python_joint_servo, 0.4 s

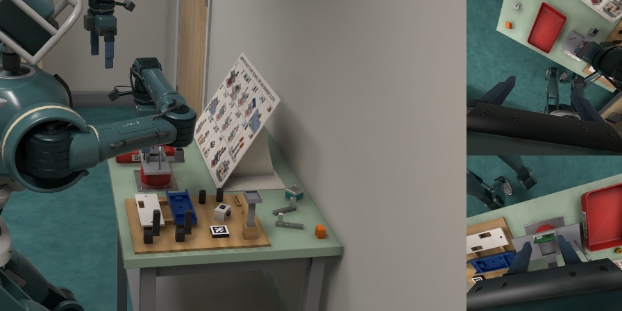R joints 88 -9 -83 76 -93 96 -79, 396 137 106, -1 0 -100, 28 96 0, 52. L joints 153 62 -119 115 -52 105 -130, 325 280 311, -1 0 -100, -1 -100 0, 110. Torso joints 324. Base. Camera -293 -1592 930, 44 80 -41, 89 -46 7
right.servo_j([1.534, -0.165, -1.452, 1.327, -1.629, 1.682, -1.371])
right.gripper.move(0.052)
left.servo_j([2.674, 1.074, -2.071, 2.007, -0.916, 1.827, -2.262])
left.gripper.move(0.110)
torso.move(0.324)
base.move(0.000, 0.000, 0.000)

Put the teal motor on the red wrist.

right.servo_j([1.590, -0.002, -1.334, 1.285, -1.518, 1.748, -1.074])
left.servo_j([2.674, 1.073, -2.070, 2.006, -0.915, 1.827, -2.261])
